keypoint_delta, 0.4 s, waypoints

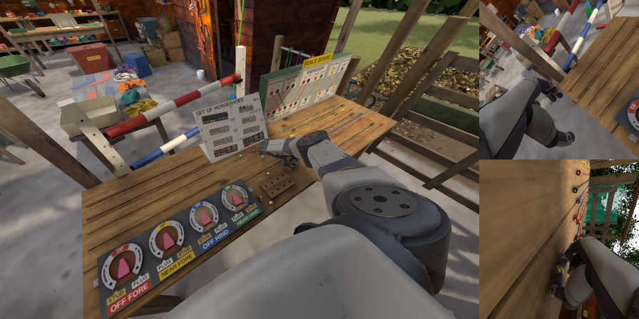R 311 712 573, 51 71 -49, 71 -2 71, 4, tips 18 33 106, 18 60 108, 7 43 65, -10 41 58, -21 40 53. L -599 378 99, 0 100 0, 23 0 -97, 67, tips 15 -6 124, 24 -87 126, 6 -88 125, -10 -41 66, -22 -39 60. Base. Camera 1574, 0 75 67, 100 0 0

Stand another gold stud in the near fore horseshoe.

R497476494501507509495507503t501502499i501496499m500501499r500501499l500501499 L500500500t500500500i500500500m500500500r500500500l501500499
